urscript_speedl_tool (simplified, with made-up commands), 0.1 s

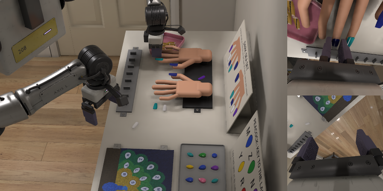R -178 957 1003, 0 100 0, -58 0 -81, 94. L -18 1167 1541, 0 100 0, -10 0 -99, 20. Base. Camera 1232, -4 67 74, 100 6 0

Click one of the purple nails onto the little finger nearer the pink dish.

right: speedl(in_tool([0.000, 0.000, 0.000, 0.00, 0.00, 0.00]), a=5)
right: rq_move(0)
left: speedl(in_tool([0.064, 0.034, -0.086, 0.00, -0.02, -0.13]), a=5)
left: rq_move(174)
set_base([0.000, 0.000, 0.00])
